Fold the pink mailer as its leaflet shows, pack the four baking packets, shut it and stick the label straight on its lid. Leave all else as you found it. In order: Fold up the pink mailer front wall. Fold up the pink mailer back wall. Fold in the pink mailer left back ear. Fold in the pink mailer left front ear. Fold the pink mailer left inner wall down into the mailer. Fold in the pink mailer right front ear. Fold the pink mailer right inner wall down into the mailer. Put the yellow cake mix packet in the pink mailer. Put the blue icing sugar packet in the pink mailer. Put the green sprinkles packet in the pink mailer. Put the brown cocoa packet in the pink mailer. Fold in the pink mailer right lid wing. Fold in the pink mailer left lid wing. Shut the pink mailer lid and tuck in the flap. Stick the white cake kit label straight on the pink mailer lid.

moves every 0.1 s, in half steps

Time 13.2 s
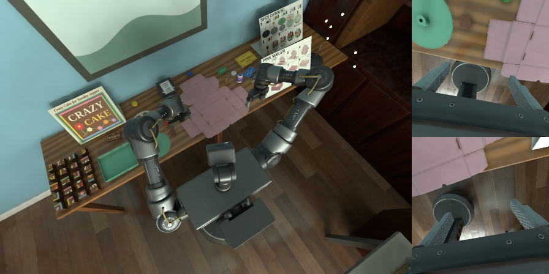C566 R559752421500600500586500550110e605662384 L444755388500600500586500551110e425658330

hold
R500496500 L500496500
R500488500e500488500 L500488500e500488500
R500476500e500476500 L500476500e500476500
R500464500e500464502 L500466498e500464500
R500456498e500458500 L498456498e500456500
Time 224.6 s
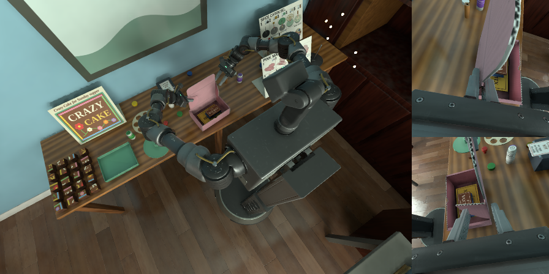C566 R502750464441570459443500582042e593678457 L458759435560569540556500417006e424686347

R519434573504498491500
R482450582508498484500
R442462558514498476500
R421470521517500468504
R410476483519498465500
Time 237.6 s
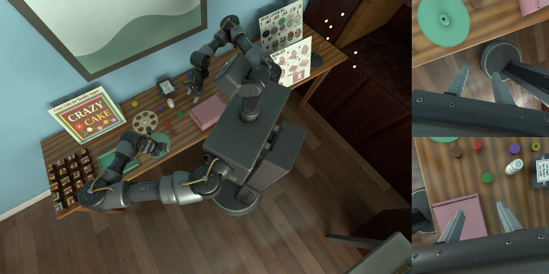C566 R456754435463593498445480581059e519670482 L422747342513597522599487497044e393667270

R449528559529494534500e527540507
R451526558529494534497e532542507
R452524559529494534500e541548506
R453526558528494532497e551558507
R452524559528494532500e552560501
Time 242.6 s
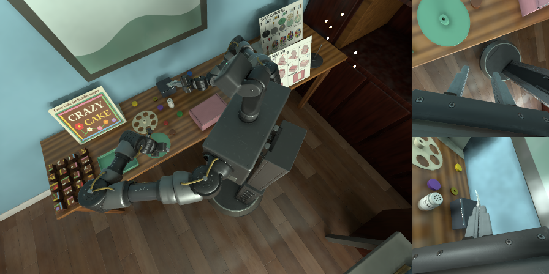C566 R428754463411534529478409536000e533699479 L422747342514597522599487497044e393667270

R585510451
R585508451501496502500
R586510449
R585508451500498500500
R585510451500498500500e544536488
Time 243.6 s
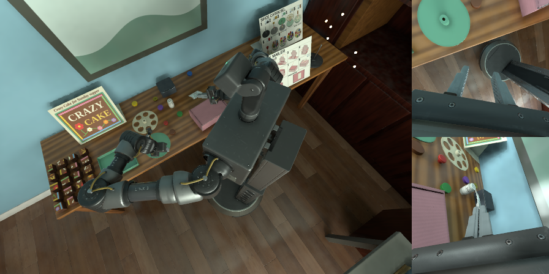C566 R470757440409534525476409535000e562715473 L422747342513597522599487497044e393667270

R585510451e602540453
R583512452501496502500e600528452
R569522459e579522457
R549532473e549514469
R526528485
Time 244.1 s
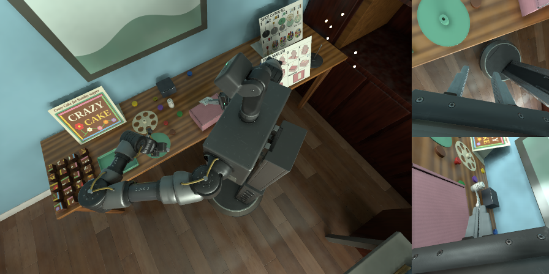C566 R486762431408533523476409534000e582722463 L422746342513597522599487497044e393667270

R509512495500500500500
hold
R500500500
hold
hold
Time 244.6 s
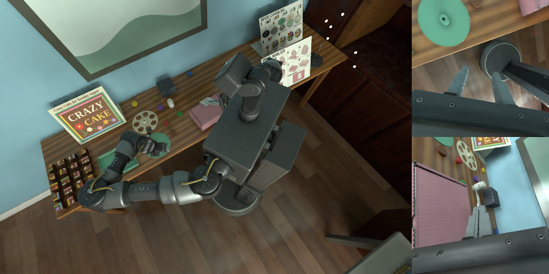C566 R487763430408533523476409534000e583722462 L422747342513597522599487497044e393667270

hold
R501500502
hold
hold
hold
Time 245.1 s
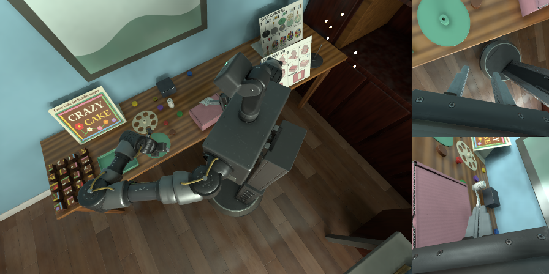C566 R487763430408533523476409534000e583722462 L422747342513597522599487497044e393667270

R501516497
R502530496
R505534492
R507526489
R509522488
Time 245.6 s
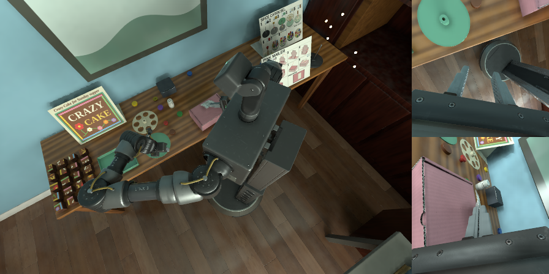C566 R488769429408533523476409534000e583725460 L422747342513597522599487497044e393667270

R509522488
R509522488e513514483
R509522488e516514481
R508524490
R507526489
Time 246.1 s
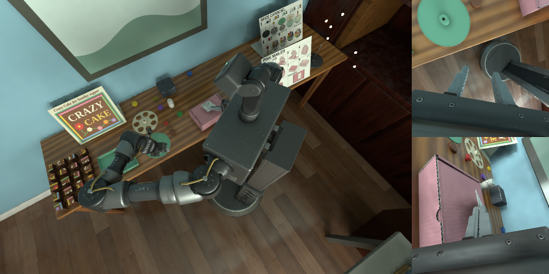C566 R490775426408533523476409534000e585728456 L422747342513597522599487497044e393667270

R506528490
R506528490
R505528492
R504524495500500500514
R502514499500500500508
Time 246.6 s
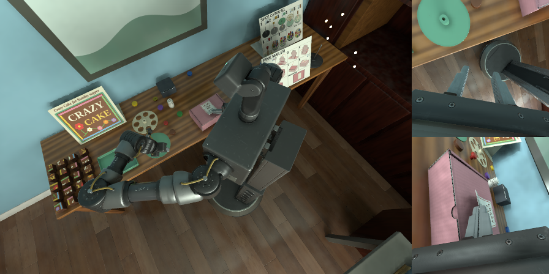C566 R491781424408533523476409534000e585731453 L422747342513597522599487497044e393667270

R500502500500500500514
R499494503
R499490503
hold
hold
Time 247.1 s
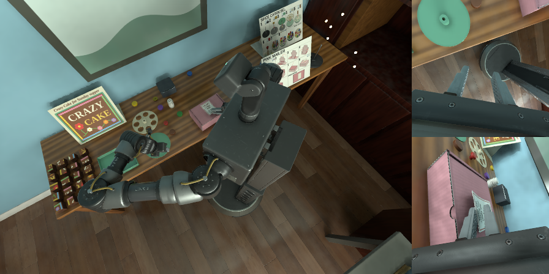C566 R491780425408533523476409534014e585731453 L422747342513597522599487497044e393667270

hold
hold
hold
R514494496
R531488493499500498500
R544478492497500495500
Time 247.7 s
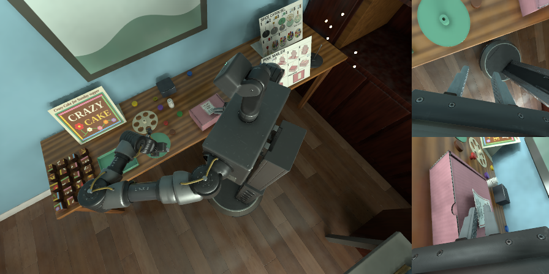C566 R495779424409534523475410535014e587730453 L422747342514597522599487497044e393667270

R546474496493502492497e543472502
R526480501487504482500e530472508
R506494506480508475496
R487500510477508469500
R481502511474508469500
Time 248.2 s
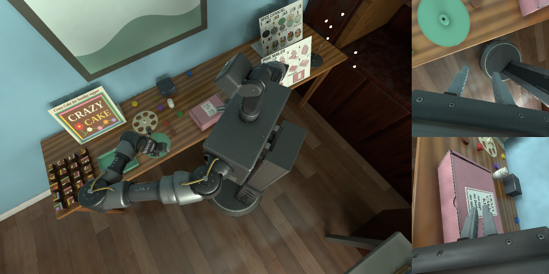C566 R498776425418553521461421548010e591724456 L422747342513597522599487497044e393667270

R478502513474508469500
R479502512473508467500
R479502512475506466500
R478500511476506468497
R481500511479506473500
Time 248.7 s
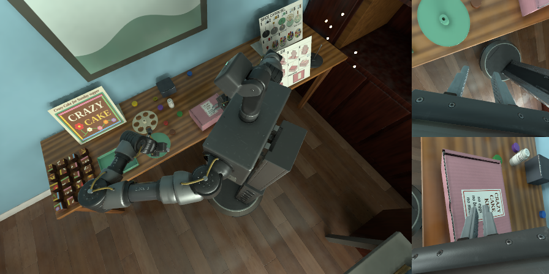C566 R493776428436576512447445565004e580715469 L422747342513597522599487497044e393667271

R486500508481504476500
R491500505482504478500
R492500507484504477500
R492502510483504475500
R489502513481506472495e380426532
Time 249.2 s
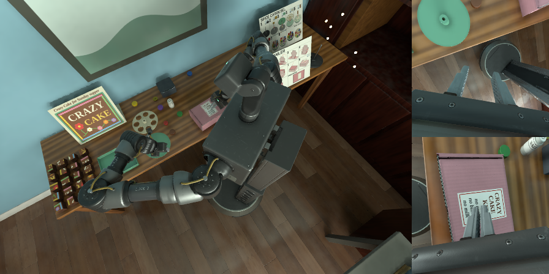C566 R489776430451587504442464574000e559696483 L422747342513597522599487497044e393667271

R489504513478506467500e388434520
R487504513477508465500e402442512
R487506510474508464500
R491512508476508468500
R491530505485504479500
